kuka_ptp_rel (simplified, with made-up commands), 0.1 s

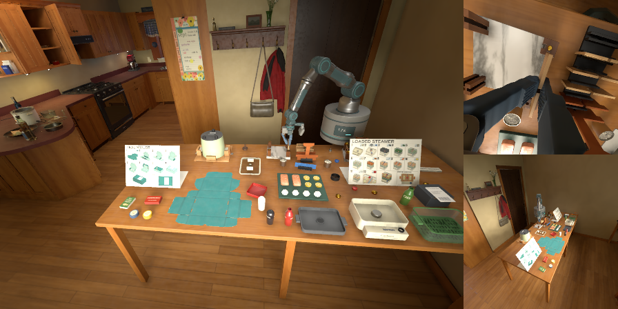R joints 49 53 103 0 25 -60, 384 -406 884, -1 1 -100, -20 98 1, 5. Torso joints 318. Base. Camera 1851 -239 1730, -76 -36 -55, -38 92 -7

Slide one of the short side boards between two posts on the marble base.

PTP_REL {A1 0.04, A2 0.80, A3 -0.30, A4 -0.01, A5 -0.50, A6 -0.04}
GRIP(0.0)
